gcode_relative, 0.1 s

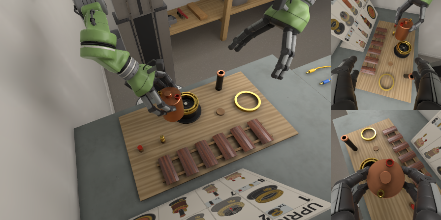R 526 -75 167, 24 51 -82, 90 -43 0, 62, tips 19 -39 146, 18 39 146, -18 39 146, -18 -40 146. L 572 173 259, 13 -61 -79, -98 -21 0, 126, tips 18 74 147, 18 -74 147, -18 -74 147, -18 74 146. Base. Camera 880 -155 620, -58 10 -81, 35 93 -13

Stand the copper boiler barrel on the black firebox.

T1 G91 G1 X-5.5 Y8.8 Z0.8 A-0.1 B0.1 C-6.8 S47.2
T2 G91 G1 X-0.4 Y0.2 Z0.2
